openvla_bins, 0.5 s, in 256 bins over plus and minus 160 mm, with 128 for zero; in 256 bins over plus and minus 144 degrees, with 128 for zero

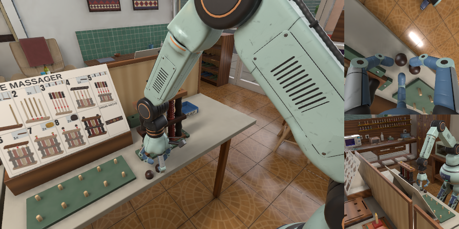R -50 189 664, 3 85 52, -66 41 -63, 37, tips 0 -27 132, 23 13 132, -23 14 132. Base. Camera 1360, -2 -85 -53

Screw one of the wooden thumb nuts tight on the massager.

128 144 138 128 128 128 67 128 128 128 128 128 128 128 128 128 128 128 128
